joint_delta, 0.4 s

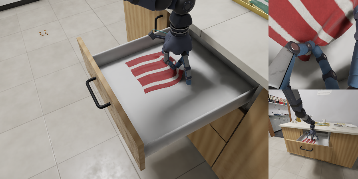R joints 11 23 47 1 -69 -7, 393 -79 654, 1 -1 -100, 100 -9 1, 0, tips 0 -6 147, 93 0 144, 0 7 147, -93 0 144. Torso joints 402. Base. Camera 23 -529 1204, 25 59 -77, 89 -46 -6

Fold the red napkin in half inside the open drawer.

R490425657495427490500t500534472i498500501m500456456r504500501 B500500500
